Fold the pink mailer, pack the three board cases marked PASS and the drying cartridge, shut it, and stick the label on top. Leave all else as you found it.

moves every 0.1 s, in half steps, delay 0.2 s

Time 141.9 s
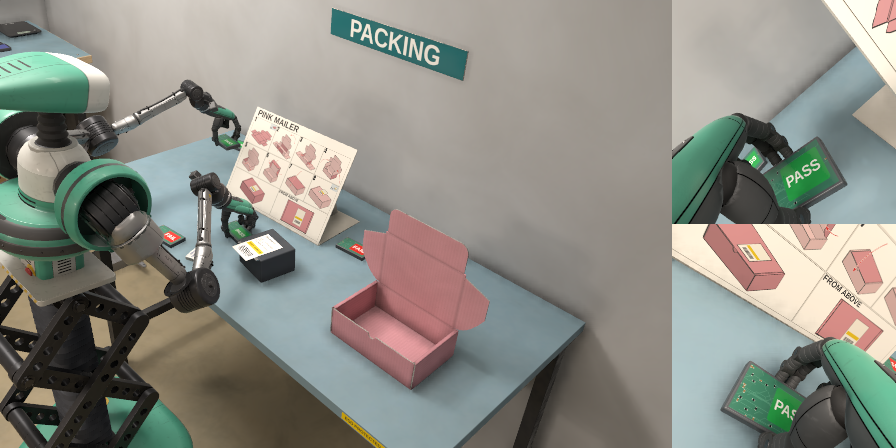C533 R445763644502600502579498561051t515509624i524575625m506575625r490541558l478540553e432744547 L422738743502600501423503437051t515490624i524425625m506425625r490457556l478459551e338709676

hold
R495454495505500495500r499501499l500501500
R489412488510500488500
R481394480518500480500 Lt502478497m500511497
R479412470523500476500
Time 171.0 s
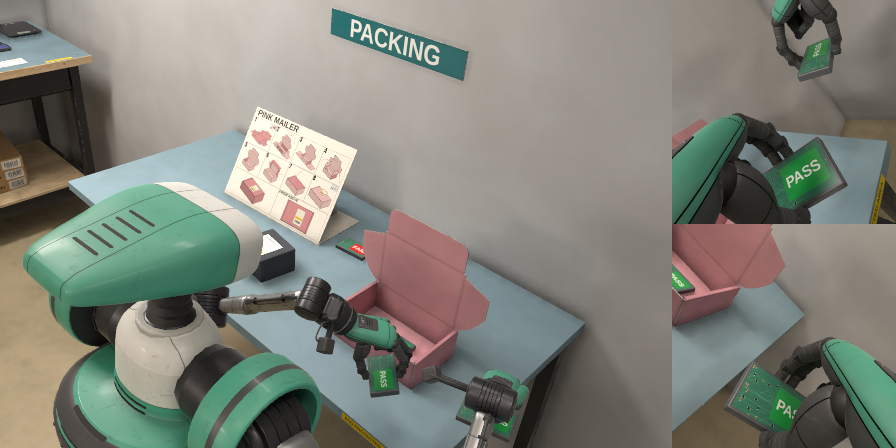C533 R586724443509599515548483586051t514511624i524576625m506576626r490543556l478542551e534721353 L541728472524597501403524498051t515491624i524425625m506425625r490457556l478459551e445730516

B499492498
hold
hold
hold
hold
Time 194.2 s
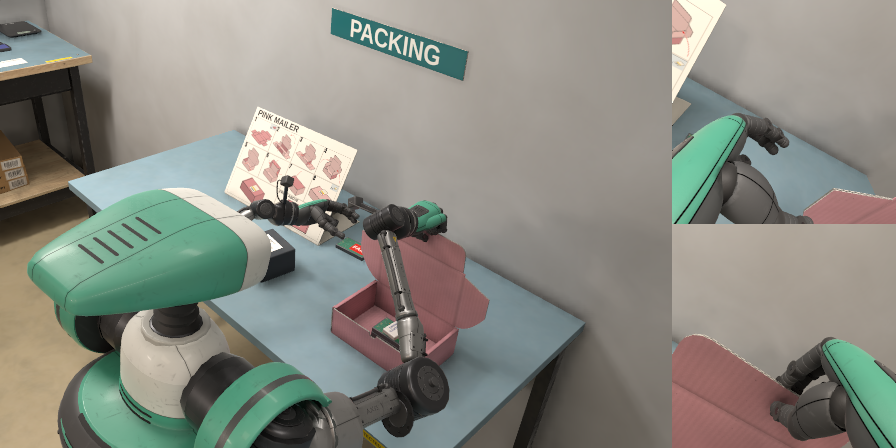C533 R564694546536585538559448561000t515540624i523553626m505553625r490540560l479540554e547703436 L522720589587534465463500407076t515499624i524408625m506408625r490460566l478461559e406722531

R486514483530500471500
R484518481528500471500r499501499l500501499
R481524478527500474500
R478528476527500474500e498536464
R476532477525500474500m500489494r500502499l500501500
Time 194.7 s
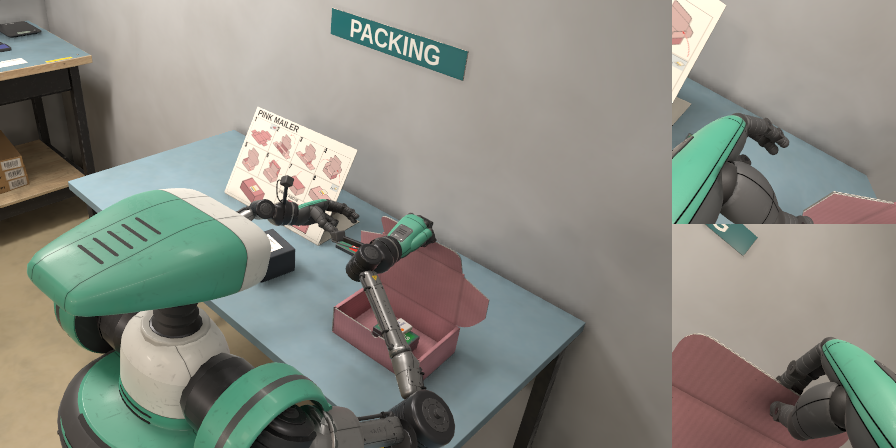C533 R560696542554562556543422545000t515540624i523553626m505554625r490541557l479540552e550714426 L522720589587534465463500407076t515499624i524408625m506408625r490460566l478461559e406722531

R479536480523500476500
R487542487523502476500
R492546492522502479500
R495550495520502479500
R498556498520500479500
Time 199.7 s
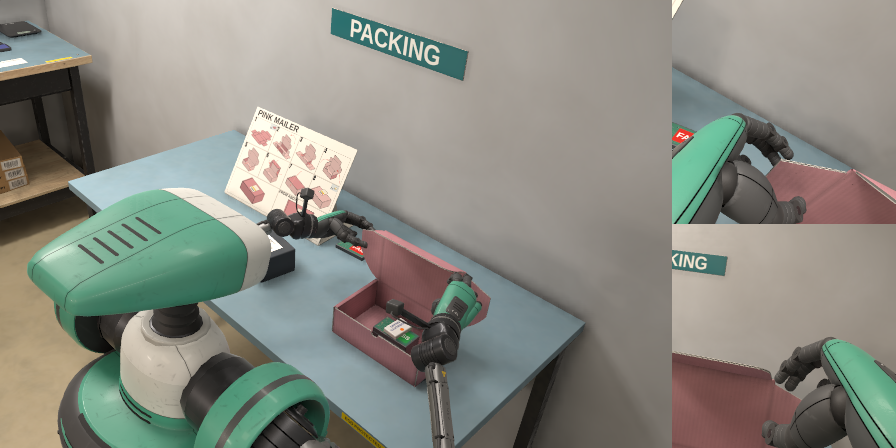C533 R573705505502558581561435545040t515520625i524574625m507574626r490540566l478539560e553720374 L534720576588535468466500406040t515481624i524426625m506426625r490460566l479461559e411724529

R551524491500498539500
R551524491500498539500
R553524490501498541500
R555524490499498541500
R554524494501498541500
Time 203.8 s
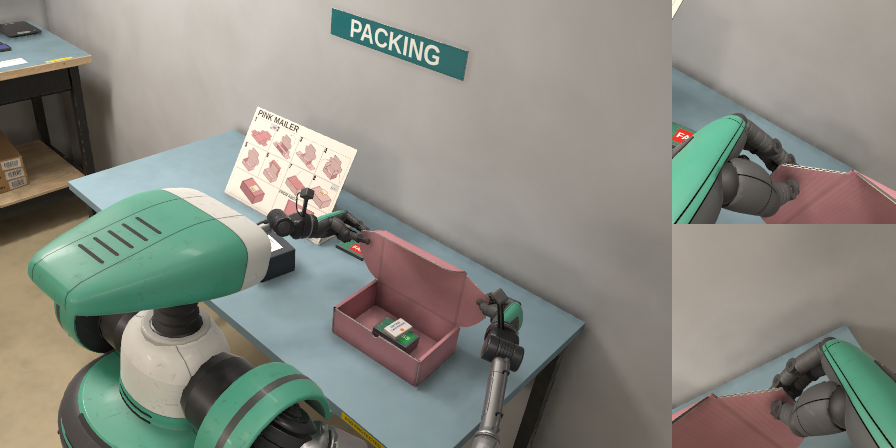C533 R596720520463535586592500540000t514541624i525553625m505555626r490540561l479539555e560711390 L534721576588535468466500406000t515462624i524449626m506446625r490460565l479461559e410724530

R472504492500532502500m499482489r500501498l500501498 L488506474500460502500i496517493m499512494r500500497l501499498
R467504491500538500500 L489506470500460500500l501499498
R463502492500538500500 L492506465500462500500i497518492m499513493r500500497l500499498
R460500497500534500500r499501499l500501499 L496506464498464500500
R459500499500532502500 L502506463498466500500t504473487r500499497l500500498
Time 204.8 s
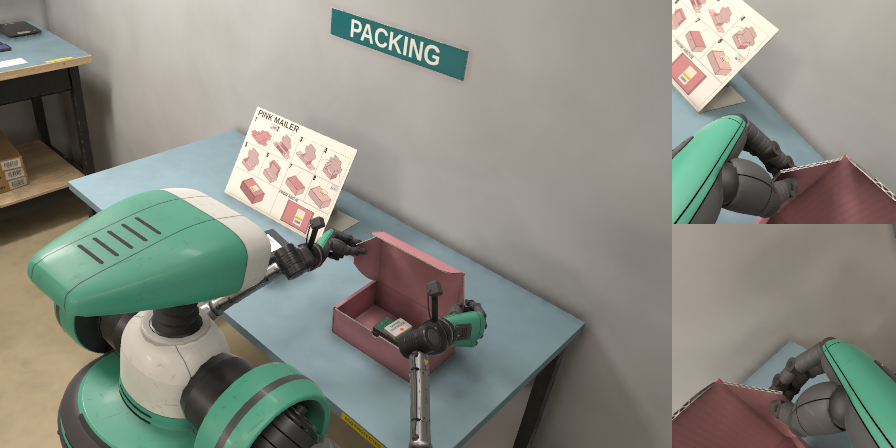C533 R583720516512535593599500488000t516541624i525553625m508553625r490542556l478542551e545733393 L530721564591535521522500403000t515460624i522448626m506448623r490459557l478459552e420745507

R466500522500516500500 L528504467498484500500e536498488
R469500525500512502500 L530504471500488502500e532494497
R472502529500508502500 L533504472500490502500t501472486r500498499e533492501
R472502533500504502500 L533504474500494500500e528490504
R473502535500500502500t500531484m498483491 L536504478498500500500t499473487i496520491e524488507
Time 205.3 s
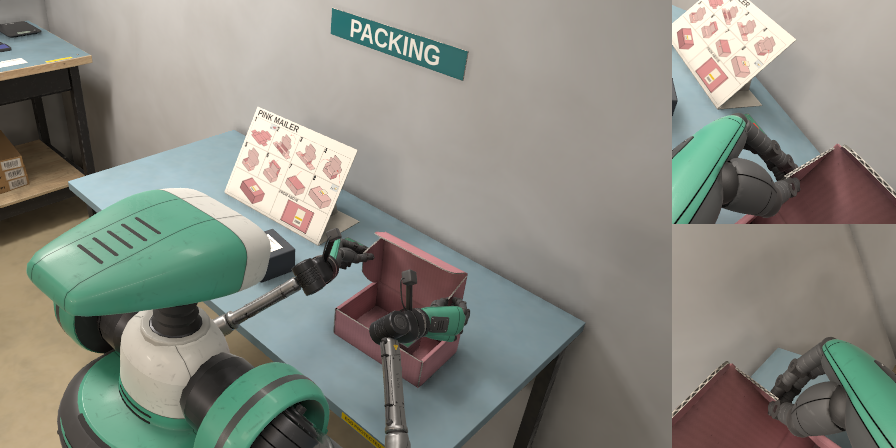C533 R578720519527535590596500471000t517540625i522554625m507554626r490543556l478542551e540737403 L534721559586535536538501408000t517461624i522446627m507447624r490458556l478458551e430746502

R475502534500498502500 L537504482498504500500e519486510
R477504534t502532484 L535502482t501473487m497515493e515486513
R478504529 L531500481e509490512
L523500483e504494509
hold
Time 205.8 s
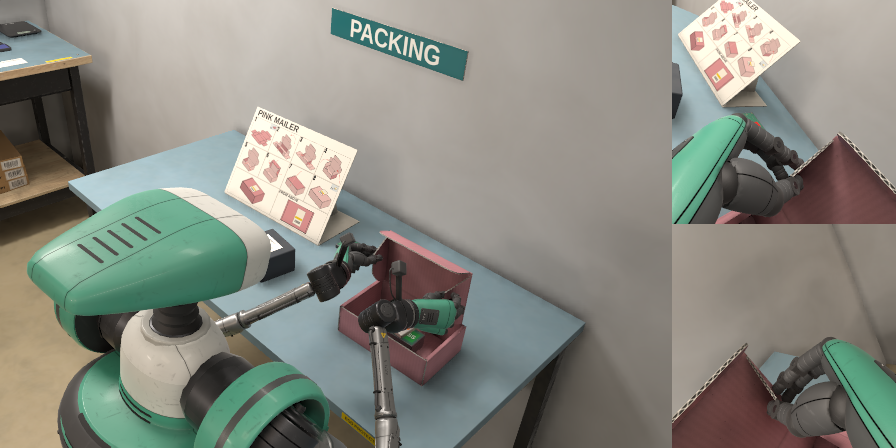C533 R576720523535534587593499464006t518540625i521562627m505560628r490543556l478542551e537737411 L538721557584535542545500411001t522461624i530444627m506446624r490457556l478458551e435743504

hold
hold
R479516507493486506500 L507512476497510507500e490498510
R474528495486484509500 L498526466495508513500e484496518
R469538488482486510500 L493534459493508516500e480500513
R467542489484488510500 L495534460493510514500e482504502
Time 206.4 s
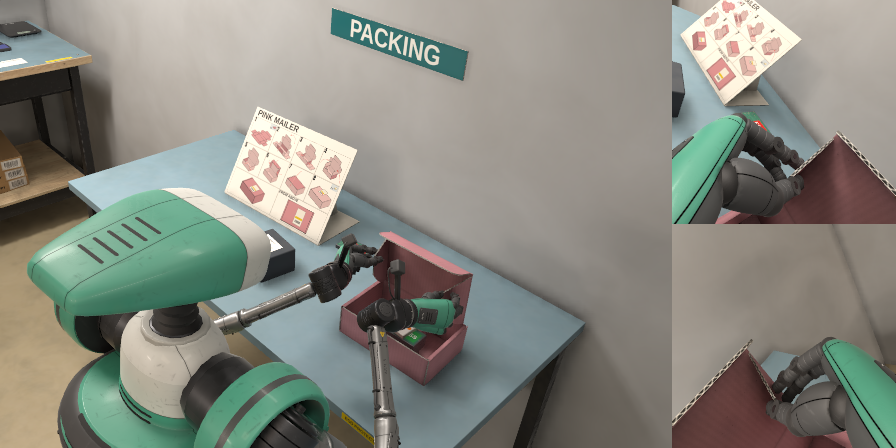C533 R575720522534537587593498464006t519540625i522563628m505559628r490543556l478542551e537737412 L538722556582538542545500411000t522461624i530444627m505447624r490457556l478458551e435742505

R469544490486488509500 L496540464491512514500t498472486i488522491
R472546492485488507500 L497546470491512516500
R481542490487488507500 L495550477492514518500e480516486
R489536488489488507500t497526486m500493496 L488550484491516516500
R493532487491488506500t497523487 L482552494491520514500t501475488i495525490m500514492
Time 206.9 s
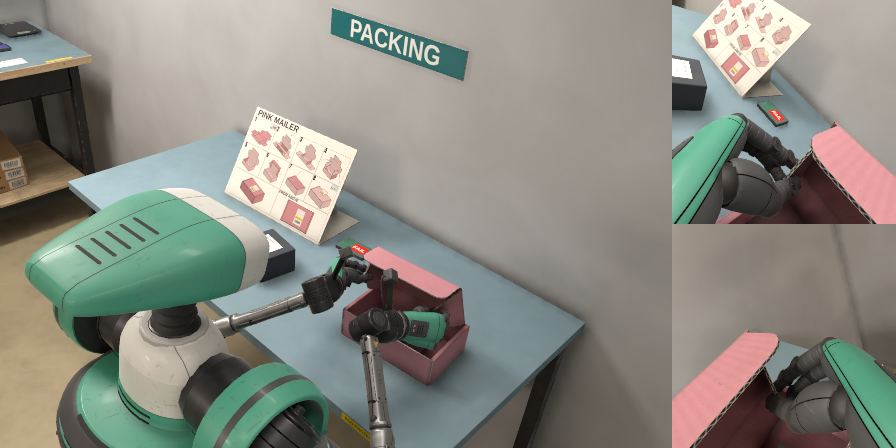C533 R569729517529548583594499467000t522546623i521566628m505541619r490543556l478542551e536739407 L533730548579548539544501410001t519460623i525441628m505446625r490457556l478458551e431744505

R495530485493488504500 L482550500491522514500
R502528483493486504500t499521489i499474490m500501501 L490538500
R508526480493486504500 Lt499474488i496522491m497516490
R512526481493486504500
R511526483492486502500e516490462 L504512499495506503500
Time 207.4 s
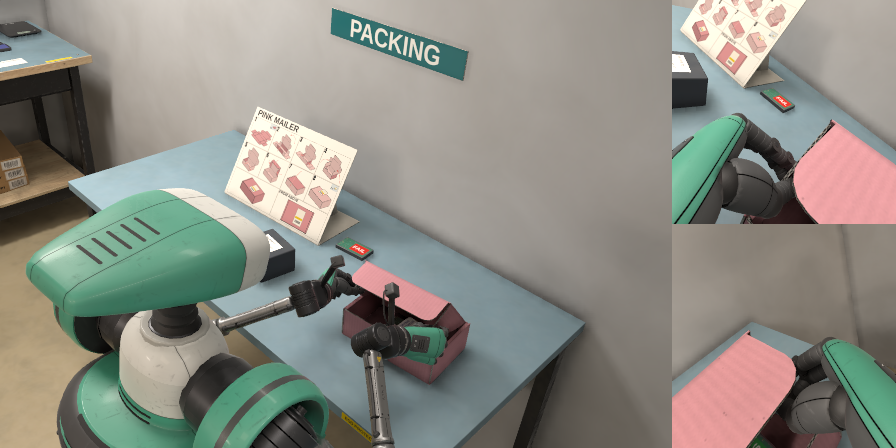C533 R569736511523554581596500473000t521546623i524564628m505539618r490543556l478542551e537741400 L529738547578555530534502406001t520460623i523443627m509445625r490457556l478458551e423746505

R505520493494488501500t498523488i494475490 Li496521492m500513494
hold
Rt499523488 Li498522491m501511494
Lt499473487i501524490m500512493
Li500522491m500513493
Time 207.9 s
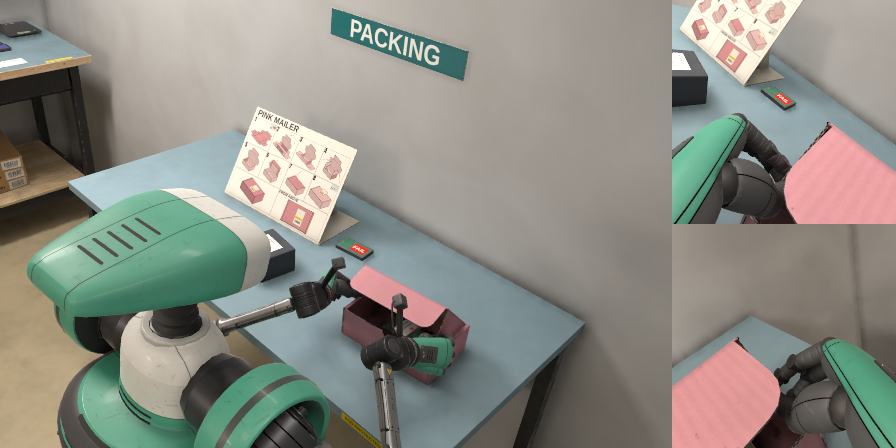C533 R571739508518556581598499478000t522546623i527562627m505539618r490543556l478542551e539739393 L529740547577557529534502406000t518461623i517445627m505447624r490457556l478458551e423746505

Rt499520490i493478492 Lt492473487i496518493m500507496
Rt499519491i494482494m500501500 Lm501499501
Rt498504499i497494499m501511505r500498504l501499501
Rt496475505i500517502m501532510r500495529l503493514 Lt490475488i495518493m500499501
R497508503t494451503i500534500m500552509r497521560l502500541
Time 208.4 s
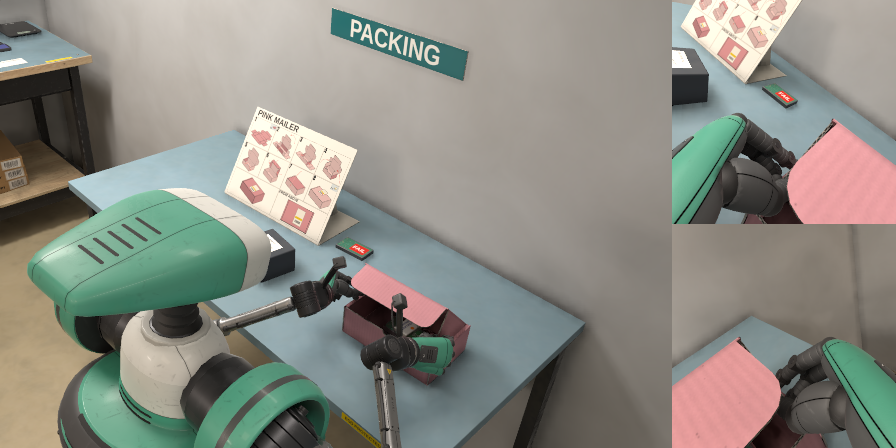C533 R571739508518556581598499479000t521546623i524563627m505540618r490543556l478542551e539739393 L529740547576558528534500406000t522459623i526443628m505458618r490457556l478458551e423746505

Rt495450500i498532499m498549503r497556560l497532555
Rt497465496i496520497m499531499r497562534l487566536
Rt499483496i497513496m499512498r499548508l493562510
Rm500509498r501519499l498534494
Rr500510498l501511495
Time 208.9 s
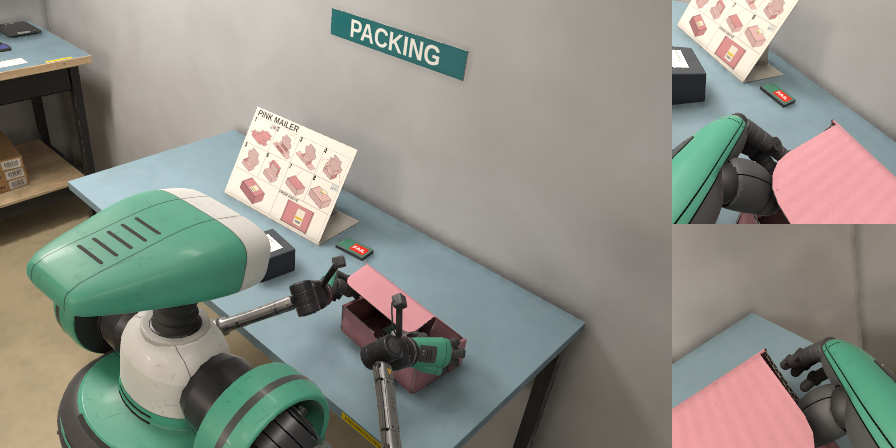C533 R570740508516557580598500480091t515492624i522598627m505599627r487592624l471584610e539739393 L529740547577557527533500406000t519458623i526443627m505457619r490457556l478458551e423746505

R485490481494500501500t500498499r500505499 Lt493478489
R462472449484502503500
R447458428477500505500r500501500e513488475
R448452421472494504500t500501500
R464452432470486503500
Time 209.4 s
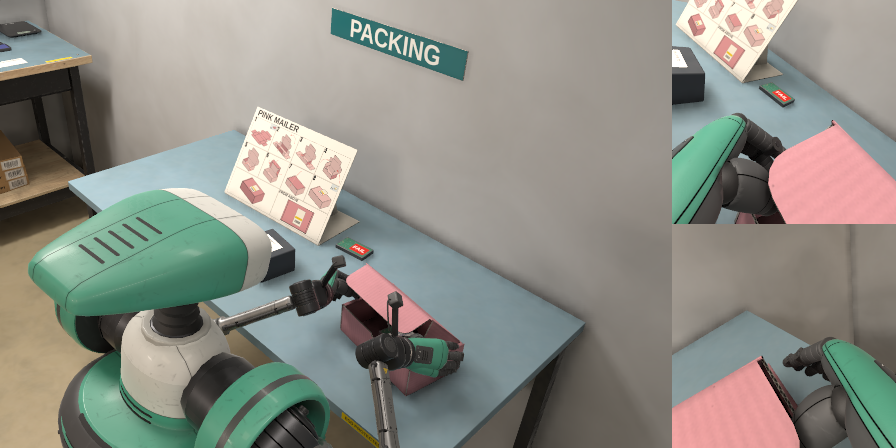C533 R566737502516562577598500479096t515487623i521601626m504606626r487607622l473603603e539739391 L529740547577557527533500405000t518458623i526443627m505457619r490457556l478458551e423746505

R482458445469480501500
R499462459469476501500 Lt493478489i495519494m500502500
R509464467471472500500
R513464475474470502500
R514464480474470502500 Li493515495m500501499
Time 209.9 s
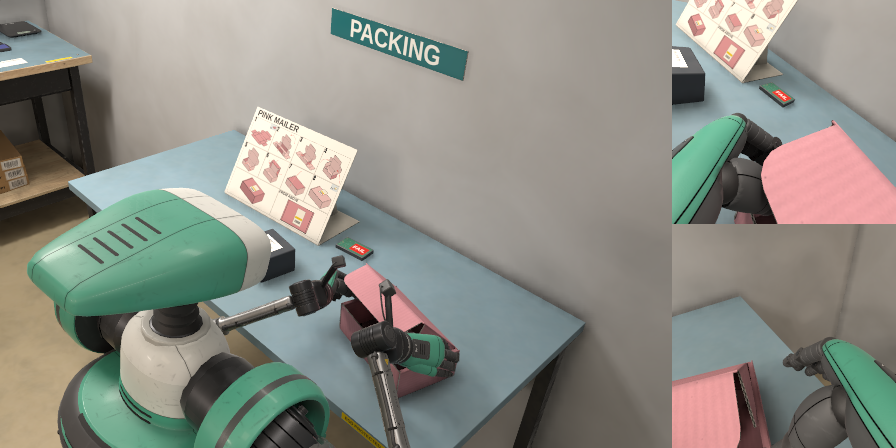C533 R560727487506579561600498493096t515488623i521601626m504606626r487607622l473603603e545733386 L529740547577557527533500405000t518457623i528444627m505458619r490457556l478458551e423746505

R514464489474472502500
R514462497474472502500 Lt494477488i493516494m500501499
R513460505474472502500 Lt494478489i494519493
R513456513474474504500
R511454524474474504500e531446557
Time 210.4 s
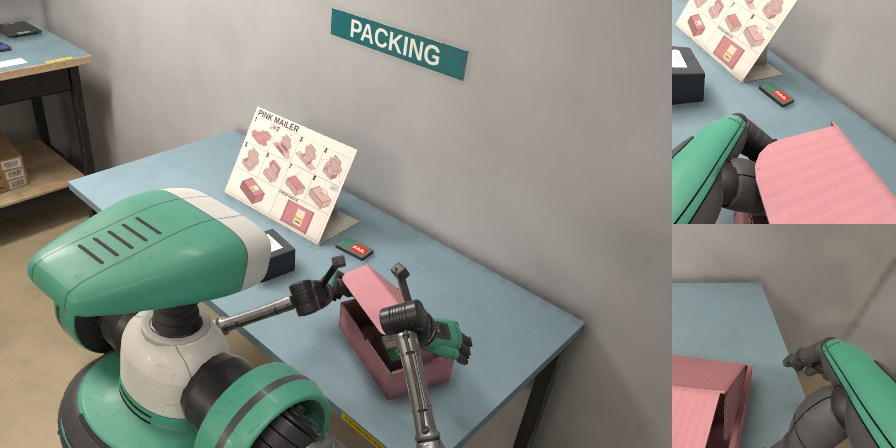C533 R563719483491591541598501519096t515488623i521602626m504606626r487607622l473603603e552725388 L529740547578557527532500405000t516456623i526444627m505458619r490457556l478458551e423746505

R507454533472474504500e531432559
R504458544472474504500e528422563
R496462556474474504500e521418567
R485476573474474504500e512416573
R475488592476474503500e502414582
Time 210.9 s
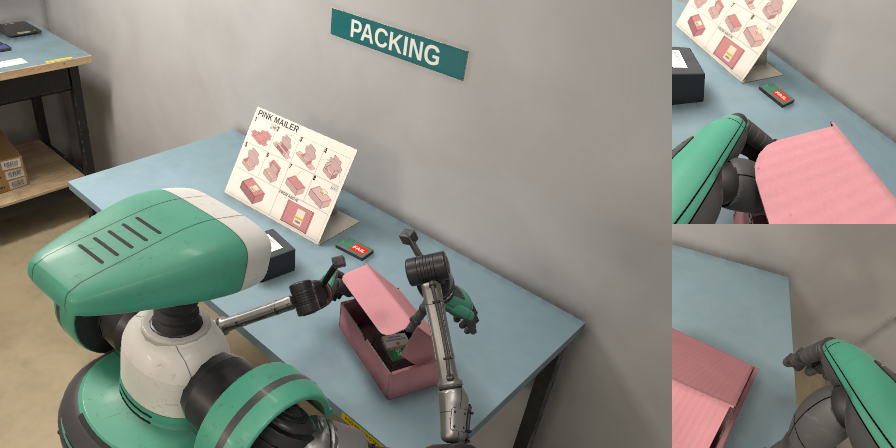C533 R565709490481597515591512539096t515488623i521602626m504606626r487607622l473603603e559710402 L529740547578557527533500405000t516456623i525444627m505458619r490457556l478458551e422746505

R468504603476476503500e487420589
R462514607478478503500e470442595
R460532595482484504500
R459554581487488505500
R464564559493494506500
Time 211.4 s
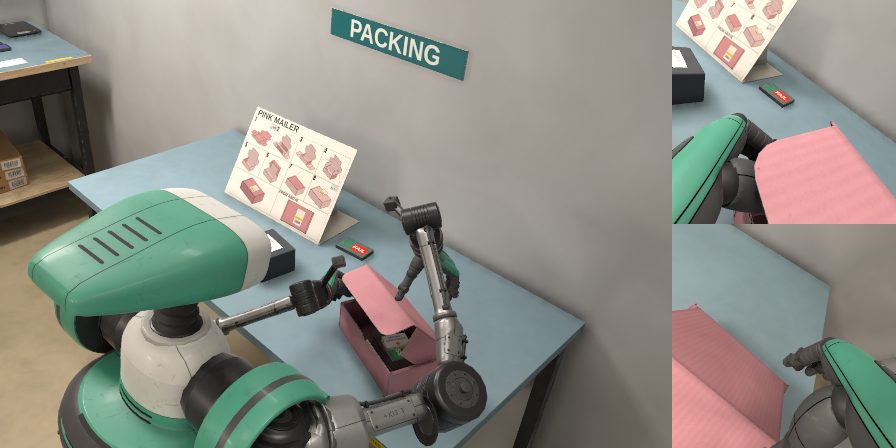C533 R558708512478597489581525554096t515488623i521602625m504606626r487607622l473603603e558691423 L529740547578557527533500405000t516456623i525444627m505458619r490457556l478458551e423746505

R470560539497498505500
R479548525499500504500
R485536516
R490522510500500502500
hold
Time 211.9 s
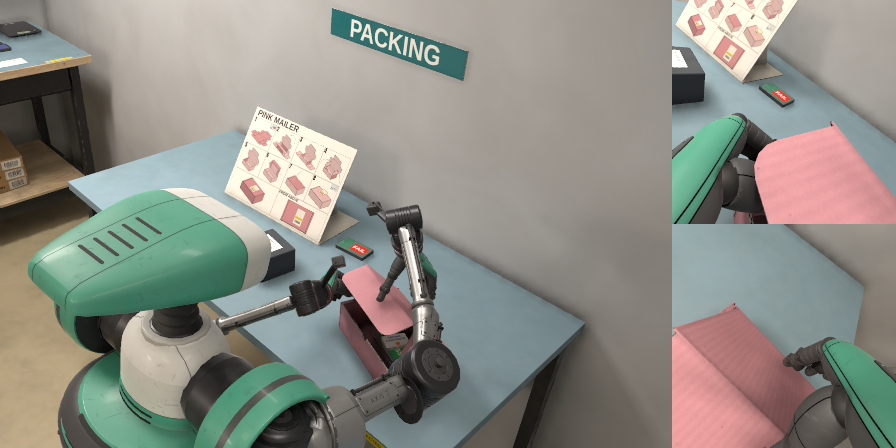C533 R550721523474595482577532555096t515488623i521602625m504606626r487607622l473603603e550693436 L529740547578557527533500405000t516456623i525444627m505458619r490457556l478458551e423746505

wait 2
Lt496480491
L498500500t496490496i498509497m500501500
Rt502501501 L496500499t500500499i500499500m500499500
L494498499t500501500
Rt502501500 L489496496t499502500i499499500m500498500
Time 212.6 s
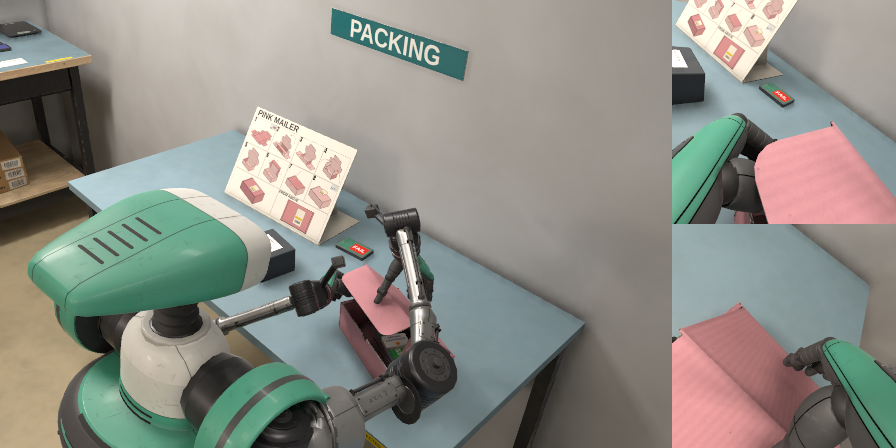C533 R549723524474595482577532555096t514488622i521602625m504606626r487607622l473603603e549694437 L529740547578557527532500405000t516457623i526443627m505458619r490457556l478458551e422746505

L473490488t499502500i499499500m500497501
Rt501502500 L453486482500502502500t499503500i499497500m500496501
L444482488501512506500t498511501i499490499m500486504r500501502l500500502
Rt501503501 L447478502500522510500t498517501i499486498m500483504r500502506l501502505e437484530
Rt501504501 L461478517499530515500t499516501i499489498m501479505r500502504l501503506e444472541
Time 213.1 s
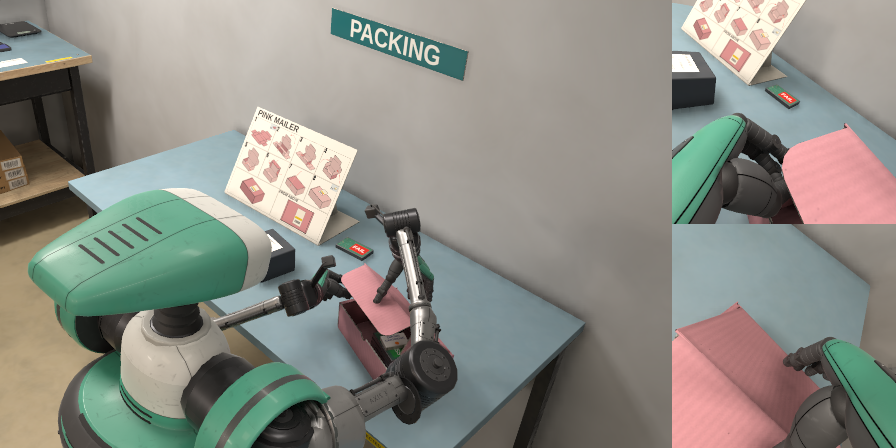C533 R549723524474595482577532555096t516487622i521602625m504606626r487607622l473603603e549694437 L522738544577558526531500405000t517460623i525440628m505455619r490457556l478458551e418747504

Rt503505502 L473480525500532516500t499509501i499495499m501485503r500502506l500501503e455466545
Rt501504501 L482482529500532518500m501490502r500501505l500500502
L484484528500532518500t500501500i500501500l500500502
Rt500502500 L486484528500532518500
Rt500503501 L486484528502532516500r500500501
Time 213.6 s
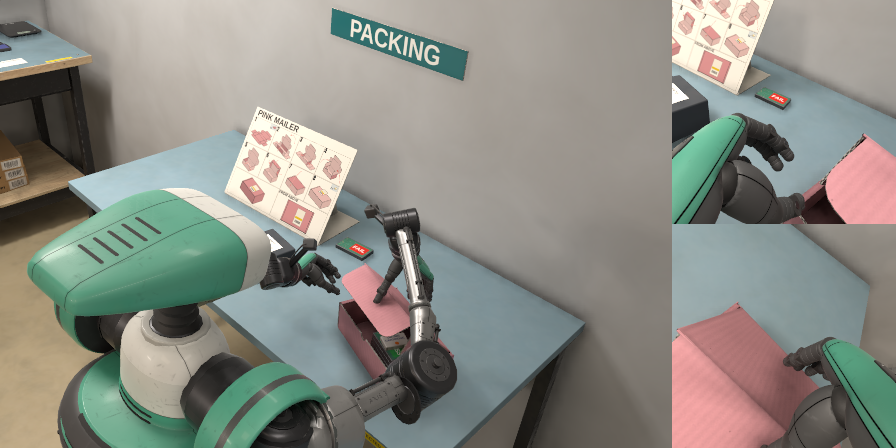C533 R549723524474595482577532555096t517490623i521602625m504606626r487607622l473603603e549694437 L514734548573568506506503400033t515477625i523428626m506430625r490460564l478460557e405741513

Rt499502500 L486484528502532516500r500500501l501500501
Rt499503501 L484484530500532516500
Rt499502500 L486482528500532516500
L487484525500530516500l500501501
L491488516500520510500
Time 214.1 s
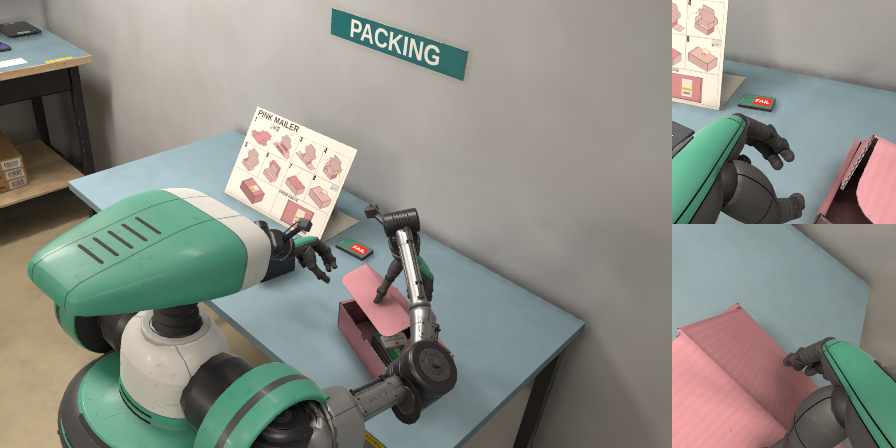C533 R549723524474595482577532555096t516490623i521602625m504606626r487607622l473603603e549694437 L510730555561578488478502403033t515477624i524429626m506429625r490460566l479460559e400731522

hold
L500500500
hold
hold
L500500500
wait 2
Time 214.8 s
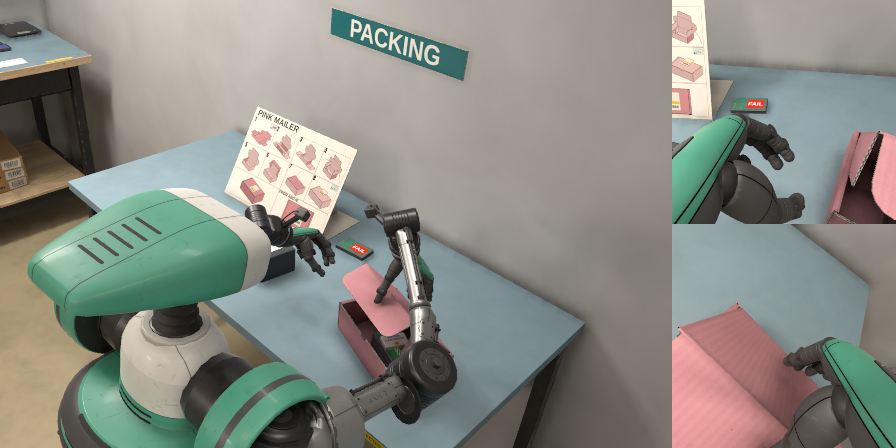C533 R549723524474595482577532555096t516491623i521603625m504606626r487607622l473603603e549694437 L509729557554582481467500406033t515477624i524429626m506429625r490460566l478461560e399727526

hold
hold
hold
hold
hold
Rt499502500
hold
hold
Rt499501500
hold
hold
hold
hold
hold
hold
hold
hold
hold
hold
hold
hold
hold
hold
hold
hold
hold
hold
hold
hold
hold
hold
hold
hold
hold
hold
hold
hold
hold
Rt500501500
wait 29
Rt499501500
hold
hold
Rt499501501
hold
hold
hold
hold
hold
hold
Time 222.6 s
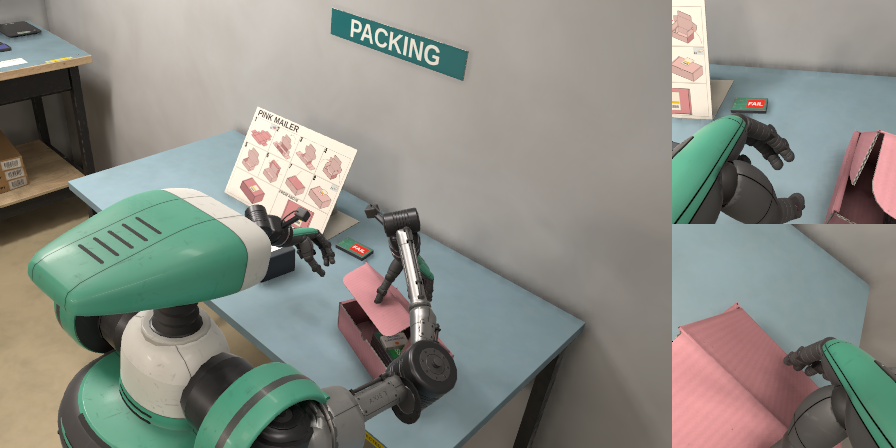C533 R549723524474595482577532555096t515491623i521604625m504606626r487607622l473603603e549694437 L508729557554582481467500406033t515477624i524429626m506429625r490460566l478461560e399727526

hold
Rt500501500
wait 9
R491496498500508498500
R482494494502516498500
R475496491503522495500
R475502491503522495500
R480504494501516496500
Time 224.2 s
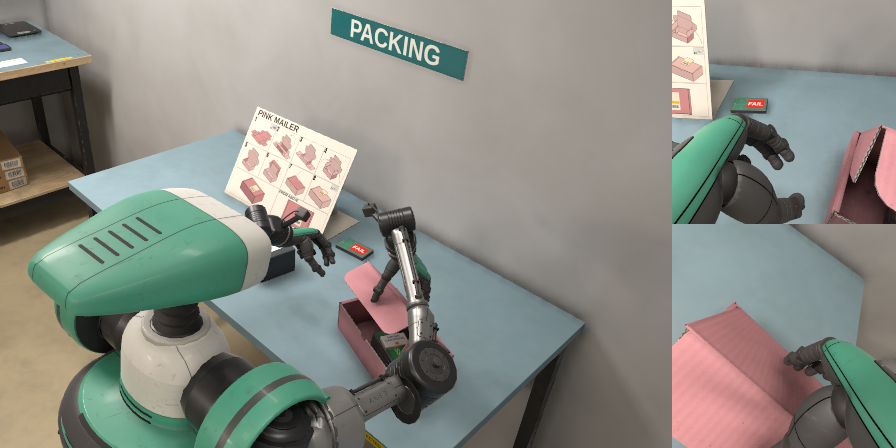C533 R547722524473595484581531550096t515491623i521604625m504606626r487607622l473603603e549694437 L509729557554582481467500406033t515477624i524429626m506429625r490460566l478461560e399727526

R487506497500510498500
R493506497
Rt501501500m499499500
Rt500499501i500501500
Rt500497500
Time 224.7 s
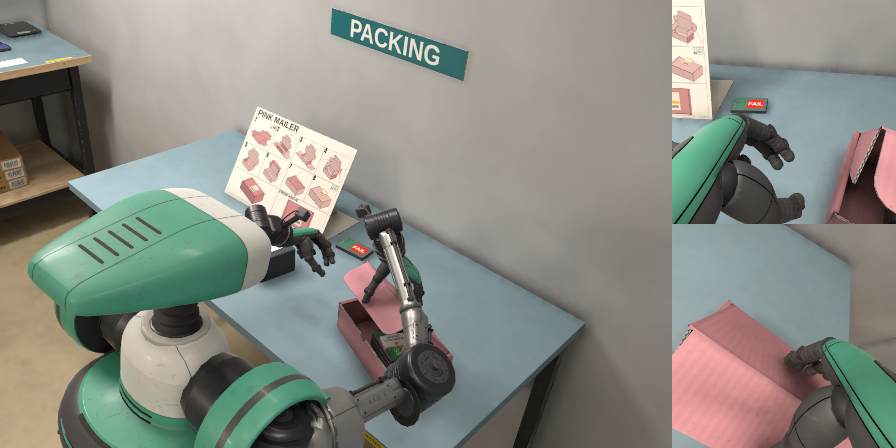C533 R544723523475596488587528541096t515491623i521605624m505607625r487607622l473603603e549696437 L509729557554582481467500406033t515477624i524429626m506429625r490460566l478461560e399727526

Ri500501500
Rm500498500
Rt500499500
hold
hold
hold
